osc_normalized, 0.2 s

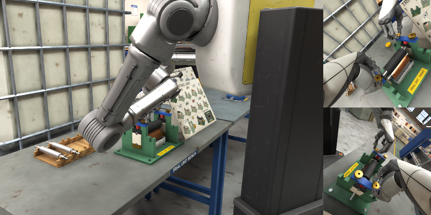R 670 -4 179, 0 0 -100, -51 86 0, 16, tips 16 34 133, 26 66 134, 6 66 134, -11 44 68. L 509 132 178, 0 0 -100, -98 -19 0, 16, tips 16 -34 134, 26 -66 135, 6 -67 134, -11 -44 67. Base. Camera -534 568 539, 87 -43 -26, -44 -90 2

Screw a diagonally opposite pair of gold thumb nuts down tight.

[0.003, -0.003, -0.005, -0.008, -0.004, -0.626, 0.98, -0.003, -0.003, 0.006, 0.000, -0.009, -0.001, 0.002, -0.007, -0.001, 0.000, 0.000, -0.006, 0.000, 0.000, -0.003, 0.014, -0.004, -0.626, 0.98, 0.000, 0.002, 0.006, 0.000, 0.000, 0.000, 0.000, 0.000, 0.000, 0.000, -0.003, -0.011, 0.000, 0.000, 0.000]
